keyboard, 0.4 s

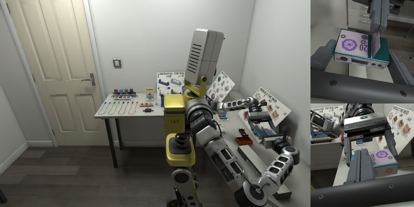R 561 588 790, 7 11 99, 99 -13 -6, 0. L 581 621 831, -1 42 -91, -100 8 5, 90. Base. Camera 868, -2 45 89, 100 4 0

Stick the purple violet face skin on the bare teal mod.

R> d3 f13 j4 L> x40
